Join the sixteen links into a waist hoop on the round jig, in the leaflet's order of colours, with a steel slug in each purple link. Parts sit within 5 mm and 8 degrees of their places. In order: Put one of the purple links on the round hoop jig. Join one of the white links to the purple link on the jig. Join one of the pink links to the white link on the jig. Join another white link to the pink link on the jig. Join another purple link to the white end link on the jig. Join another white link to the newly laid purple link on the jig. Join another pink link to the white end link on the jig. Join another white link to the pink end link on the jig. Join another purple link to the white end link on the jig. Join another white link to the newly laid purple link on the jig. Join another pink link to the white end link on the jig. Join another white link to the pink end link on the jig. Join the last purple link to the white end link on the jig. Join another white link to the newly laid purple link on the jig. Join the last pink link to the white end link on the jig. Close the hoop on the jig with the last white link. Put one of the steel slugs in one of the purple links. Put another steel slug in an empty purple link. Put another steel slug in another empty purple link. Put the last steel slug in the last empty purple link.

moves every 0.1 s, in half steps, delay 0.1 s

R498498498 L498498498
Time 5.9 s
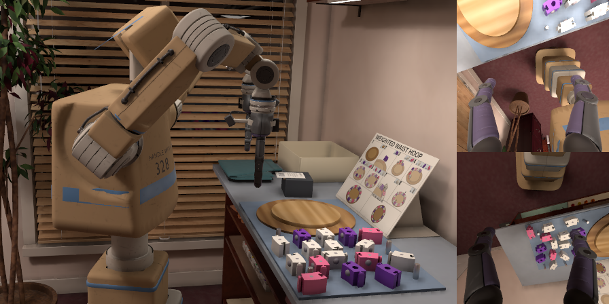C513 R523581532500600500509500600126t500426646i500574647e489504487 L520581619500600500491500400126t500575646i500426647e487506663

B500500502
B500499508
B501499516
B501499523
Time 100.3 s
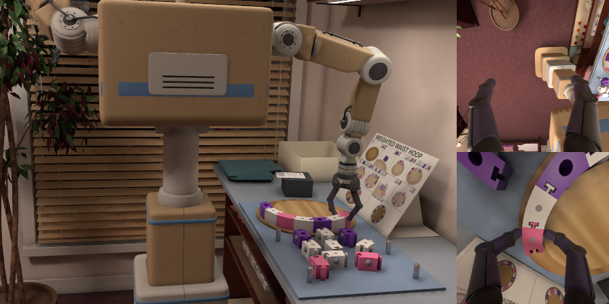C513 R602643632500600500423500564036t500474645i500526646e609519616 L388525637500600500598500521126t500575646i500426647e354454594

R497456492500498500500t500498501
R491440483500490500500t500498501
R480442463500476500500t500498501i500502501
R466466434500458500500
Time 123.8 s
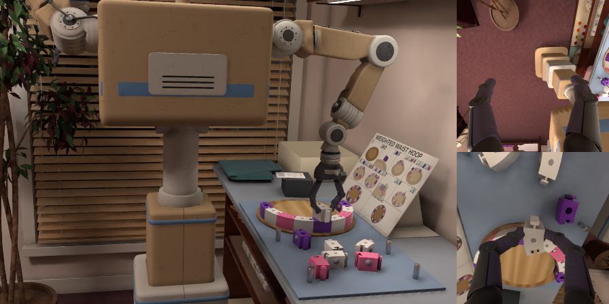C513 R583628610500600500404500472028t500480645i500524646e611509614 L388525637500600500598500521126t500575646i500426647e354454595

R544496613500490500500
R544496615500490500500
R544496613500490498500
R542496615500490498500
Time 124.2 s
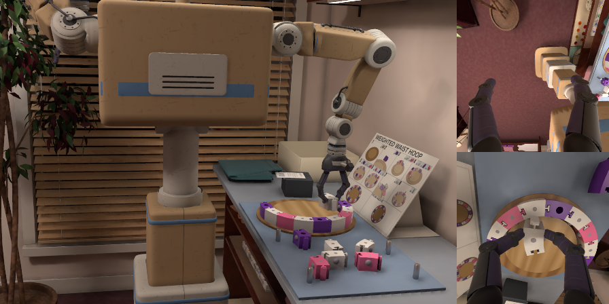C513 R593628635500600500407500464028t500480645i500524646e610507616 L388525637500600500598500521126t500575646i500426647e354454594

R542496613500490498500
R544498613500490498500
R540500605502490498500
R531506582502492498500
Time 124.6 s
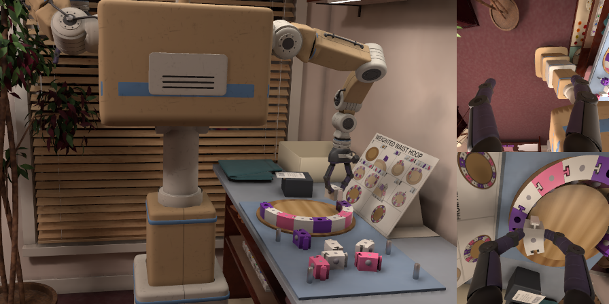C513 R602628658500600500409500459028t500480645i500524646e607518621 L388525637500600500598500521126t500575646i500426647e354454594

R521512557500494498500
R511512531
R503506508
R500500498502498498500
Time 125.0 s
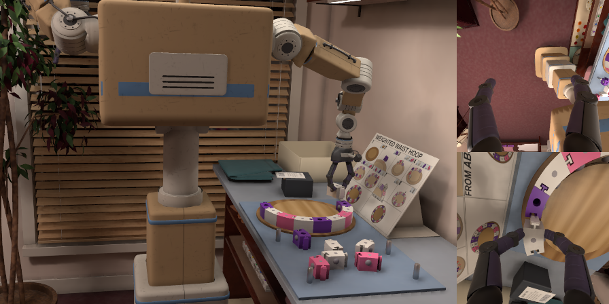C513 R607631672499600500411499455028t500480645i500524646e601528629 L388525637500600500598500521126t500575646i500426647e354454594

R499498496
hold
hold
hold
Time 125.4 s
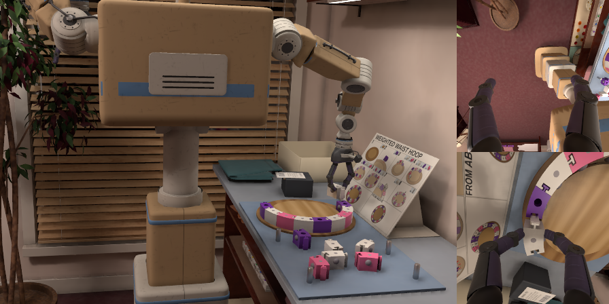C513 R607631672500600500411500454028t500480645i500524646e601528629 L388525637500600500598500521126t500575646i500426647e354454594

hold
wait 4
R500498498
R499500496
R499502496500500502500
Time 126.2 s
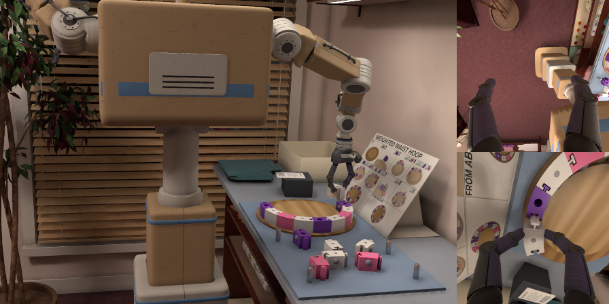C513 R607631672500600500411500454028t500480645i500524646e601528629 L388525637500600500598500521126t500575646i500426647e354454594

R499502496
R499504496
R499506496
R500506498
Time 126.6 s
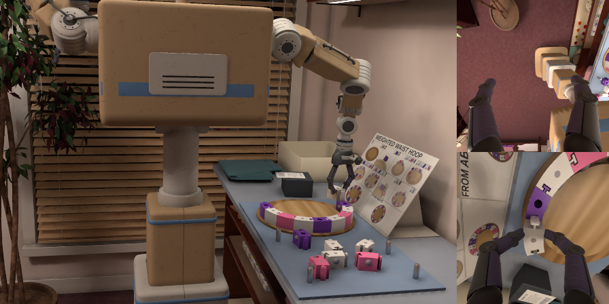C513 R607633671499600500411499454028t500480645i500524646e600529629 L388525637500600500598500521126t500575646i500426647e354454594

R498506498
R498506498
R499506496
R499506496
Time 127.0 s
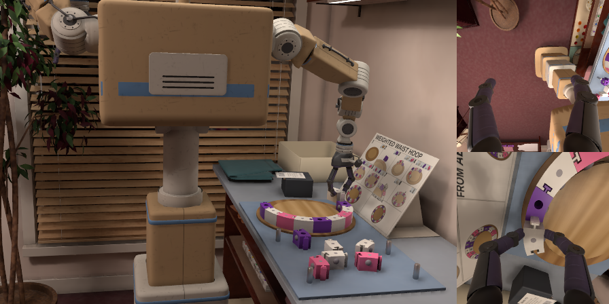C513 R607635671499600500411499454028t500480645i500524646e599531630 L388525637500600500598500521126t500575646i500426647e354454594

R499506496
R498506498
R498508498
R500508498
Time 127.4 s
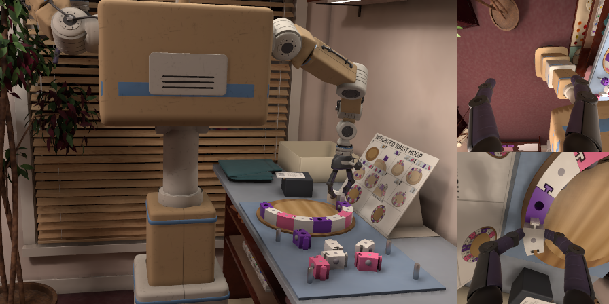C513 R607638671499600500411499454028t500480645i500524646e598532630 L388525637500600500598500521126t500575646i500426647e354454594

R499506496
R497506496
R497506496
R498506498
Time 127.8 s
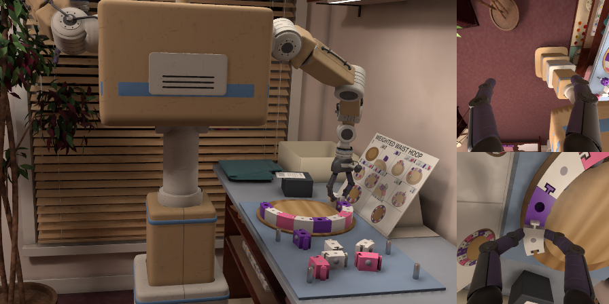C513 R608640671499600500411499454028t500480645i500524646e597534631 L388525637500600500598500521126t500575646i500426647e354454594

R500506498
R498506498
R498506498
hold
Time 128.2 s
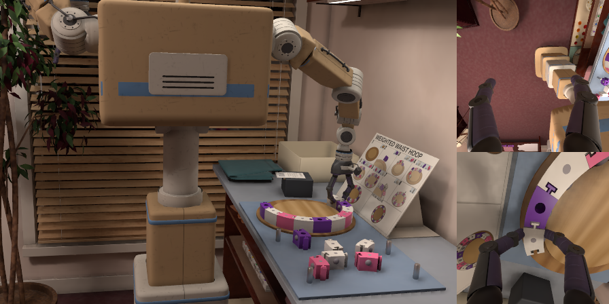C513 R607642671499600500411499454028t500480645i500524646e595536632 L388525637500600500598500521126t500575646i500426647e354454594

R500498498
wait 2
Rt500527488i500458478
Rt500512496i500481494
Rt500499500i500501500
Rt500497500i500503500
Rt500496500i500504500
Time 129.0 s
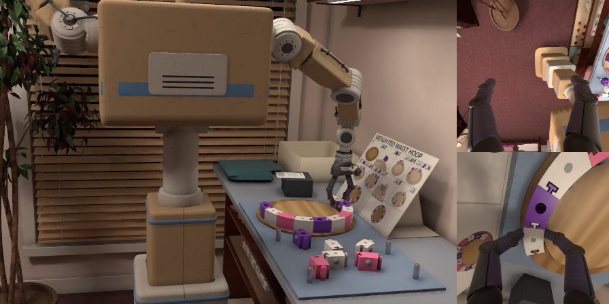C513 R608643671499600500411499454031t500478645i500525646e595537632 L388525637500600500598500521126t500575646i500426647e354454594

R497498496
hold
Rt500497500
R498494498
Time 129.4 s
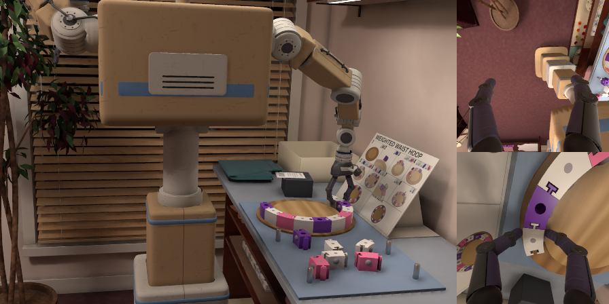C513 R608643671499600500411499454038t500475645i500529646e595537632 L388525637500600500598500521126t500575646i500426647e354454594

R500482498t500497500
R499466496
R495450483
R489438467500502500500
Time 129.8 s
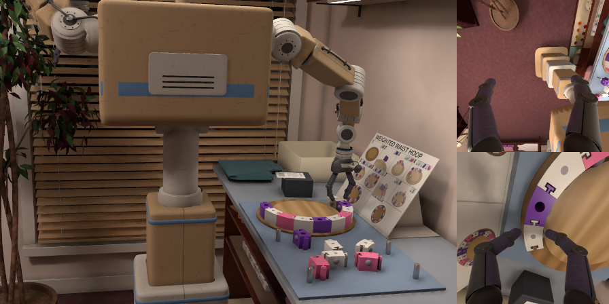C513 R607638671499600500411499454042t500471645i500529646e597534631 L388525637500600500598500521126t500575646i500426647e354454594

R480450436500506500500
R471470401500508500500
R463488380500508502500
R458494375501510504500
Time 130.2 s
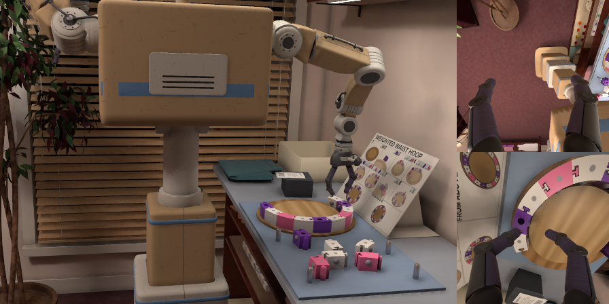C513 R603630655501600501409501458042t500471645i500529646e607520620 L388525637500600500598500521126t500575646i500426647e354454594

R458496375498510502500
R461498377498510502500
R462498374500510502500
R462498374500510502500
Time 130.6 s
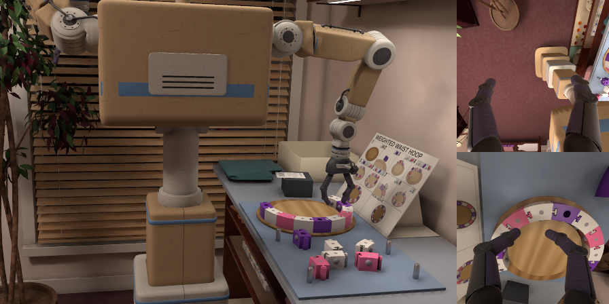C513 R594630629500600500407500464042t500471645i500529646e610508617 L388525637500600500598500521126t500575646i500426647e354454594

R463498378500510502500
R462498374500510500500
R462498374500510500500
R461498377502510500500
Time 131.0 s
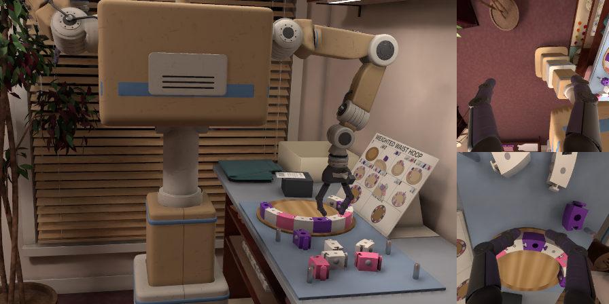C513 R586630602500600500404500472042t500471645i500529646e611508614 L388525637500600500598500521126t500575646i500426647e354454595

R461498379502510500500
R463498376500510500500
R463498378502510500500e487566429
R463498378502510500500
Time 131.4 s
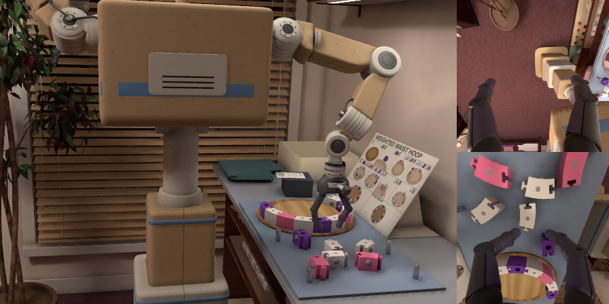C513 R579630575499600499402499479042t500471645i500529646e611519603 L388525637500600500598500521126t500575646i500426647e354454595

R462502384502508500500
R464504382502508498500
R472518411502508498500
R481532444
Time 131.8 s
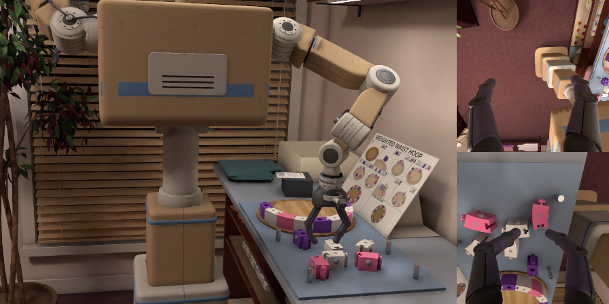C513 R571631550500600500401500485042t500471645i500529646e605532584 L388525636500600500598500521126t500575646i500426647e354454595

R490528473
R497514492
hold
hold
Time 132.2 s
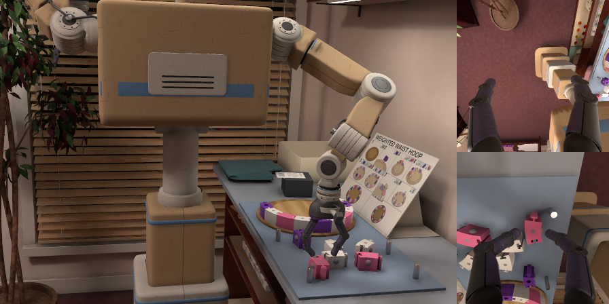C513 R569636545500600501401500486042t500471645i500529646e601537577 L388525636500600500598500521126t500575646i500426647e354454595

R500498500
hold
R500498500500502500500
hold
R500500498
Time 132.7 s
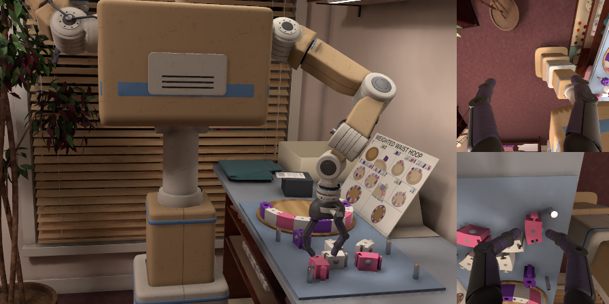C513 R569636546500600500401500487042t500471645i500529646e601537578 L388525636500600500598500521126t500575646i500426647e354454595

R500506498498500500500
R498514498
R498522498
R500526498
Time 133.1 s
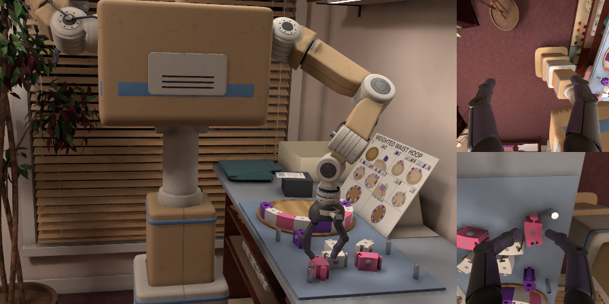C513 R569639545500600500401500487042t500471645i500529646e600537578 L388525636500600500598500521126t500575646i500426647e354454595

R500526498
R500520498t500508500i500491500
R500512500t500505499i500491498
Rt500501500i500498500
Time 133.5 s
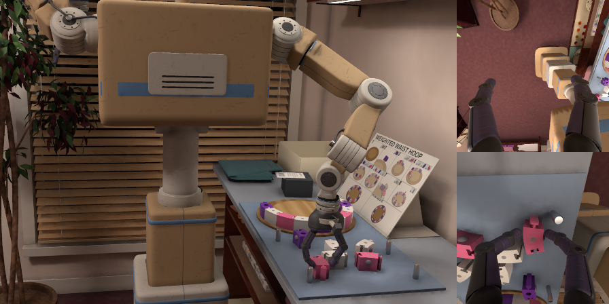C513 R569644545500600500401500487034t500475645i500525646e599540577 L388525636500600500598500521126t500575646i500426647e354454595

R498500500t500505499i500491498
Rt500520494i500473490
Rt500531486i500458477
Rt500533483i500455473
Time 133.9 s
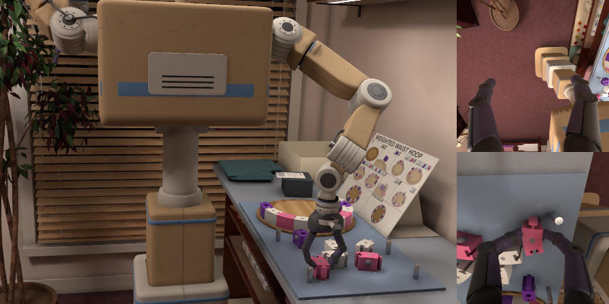C513 R569645545500600500401500487030t500477645i500523646e598541577 L388525636500600500598500521126t500575646i500426647e354454595

Rt500533483i500454472
hold
R500484498t500532484
R500468498
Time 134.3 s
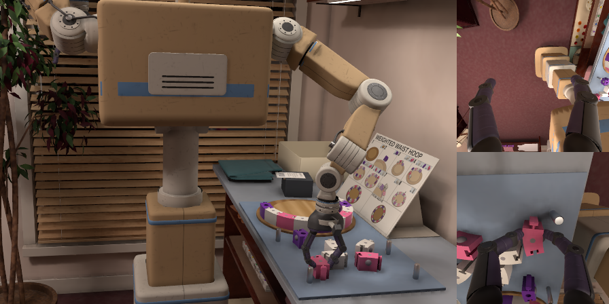C513 R569645545500600500401500487028t500478645i500523646e598541577 L388525636500600500598500521126t500575646i500426647e354454595

R500444500
R501424504
R506436525500496500500
R512460555502492500500
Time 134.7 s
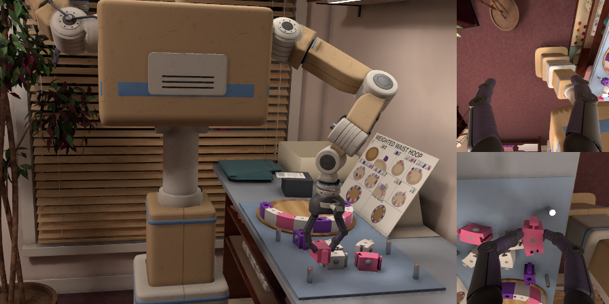C513 R569632546500600499401500487028t500478645i500523646e602535578 L388525636500600500598500521126t500575646i500426647e354454595

R520480588502488500500
R523492612502484502500
R525496624500480502500
R525498624500480500500
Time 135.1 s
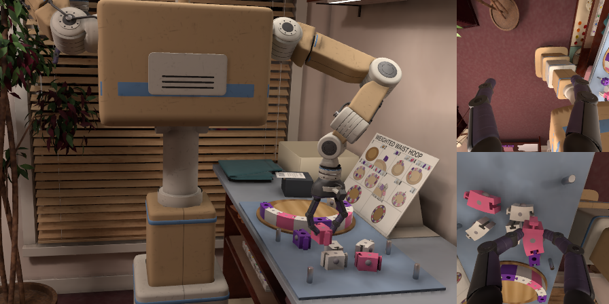C513 R574628567500600500403500477028t500478645i500523646e608527592 L388525636500600500598500521126t500575646i500426647e354454595

R525498622500482500500
R525496622500482502500
R527496621500480502500
R527496623500480500500
